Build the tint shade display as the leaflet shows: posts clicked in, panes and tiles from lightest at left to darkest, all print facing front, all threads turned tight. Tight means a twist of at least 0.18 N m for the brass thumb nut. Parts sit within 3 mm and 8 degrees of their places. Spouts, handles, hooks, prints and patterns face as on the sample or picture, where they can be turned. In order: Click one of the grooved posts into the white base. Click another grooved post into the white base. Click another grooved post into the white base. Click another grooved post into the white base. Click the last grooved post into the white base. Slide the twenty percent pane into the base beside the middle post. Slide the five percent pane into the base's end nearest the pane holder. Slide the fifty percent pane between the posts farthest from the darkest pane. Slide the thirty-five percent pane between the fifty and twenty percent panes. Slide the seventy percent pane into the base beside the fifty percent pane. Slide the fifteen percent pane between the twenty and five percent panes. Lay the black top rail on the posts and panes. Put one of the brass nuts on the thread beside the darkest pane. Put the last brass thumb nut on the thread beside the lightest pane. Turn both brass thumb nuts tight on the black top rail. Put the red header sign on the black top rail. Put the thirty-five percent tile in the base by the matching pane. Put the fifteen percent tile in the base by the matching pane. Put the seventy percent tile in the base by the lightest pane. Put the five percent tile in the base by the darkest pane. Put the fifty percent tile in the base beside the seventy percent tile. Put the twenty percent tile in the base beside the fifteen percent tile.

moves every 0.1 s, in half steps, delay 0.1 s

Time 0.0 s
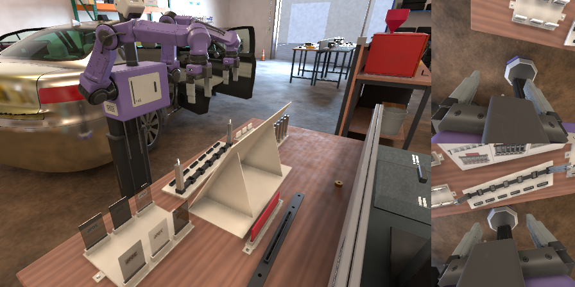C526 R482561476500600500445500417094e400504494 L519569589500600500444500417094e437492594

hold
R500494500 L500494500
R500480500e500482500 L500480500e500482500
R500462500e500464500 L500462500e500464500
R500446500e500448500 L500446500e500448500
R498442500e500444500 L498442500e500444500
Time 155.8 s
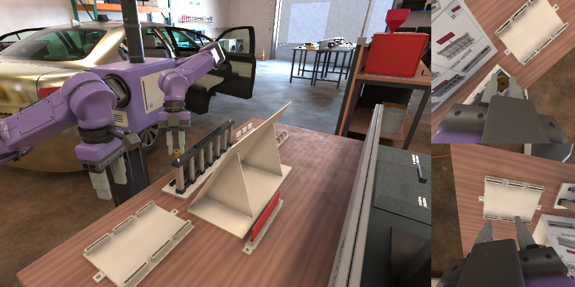C526 R438582361501600500525500597048e364561383 L466588416502594466400500493025e494524513

L505512505
L503514503500500500500
L502512502
L500512500500500500500
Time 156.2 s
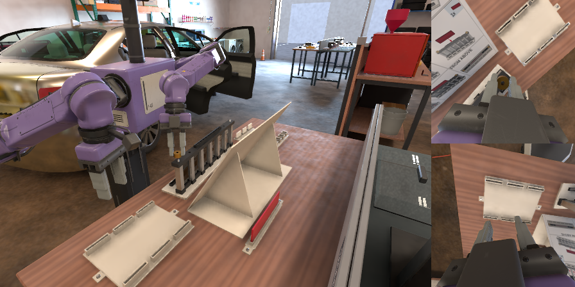C526 R438582361501600500525500597048e364561383 L467590417502594465400500493025e494524513

L500512500
L500512500500500500500
L500512502
L500512502
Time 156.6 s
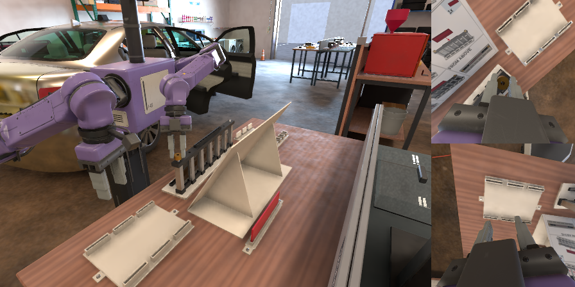C526 R438582361501600500525500597048e364561383 L467592416502594465400500493025e494525513

hold
hold
hold
L500500500500500500522
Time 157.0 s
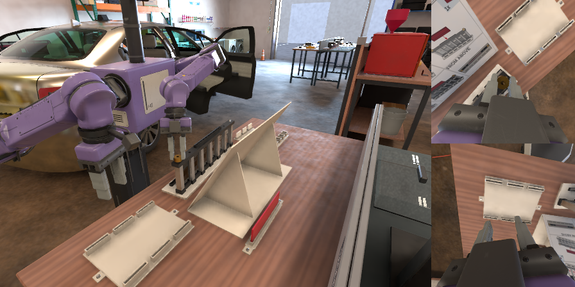C526 R438582361501600500525500597048e364561383 L466594417502594465400500493024e494525513

L500496502
L499486506
L501474515
L507462534502498500500e516478530
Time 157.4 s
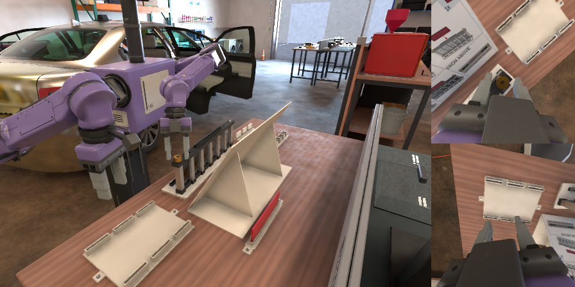C526 R438582361501600500525500597048e364561383 L466593417502594465400500493046e494525513

L514456558502494500500e524468548
L528464588504488501500e536462571
L543480614506482501500e540458590
L556492627510480502500e542462601
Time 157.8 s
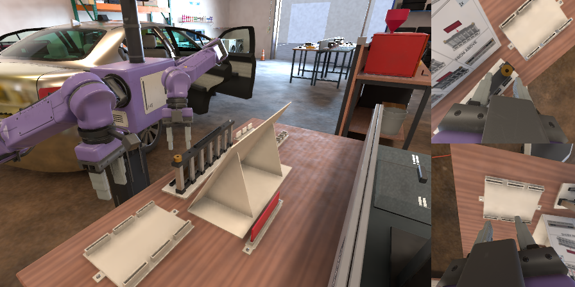C526 R438582361501600500525500597048e364561383 L468587424503594466400500491046e497520520

R502498502498498500500 L568500629510478500500e538468608
R506498511498494500500 L577500625512476501500e536478610
R511500523500486500500 L586502621512474503500e531486611
R523500544500476500500 L594502614512474503500e527494610
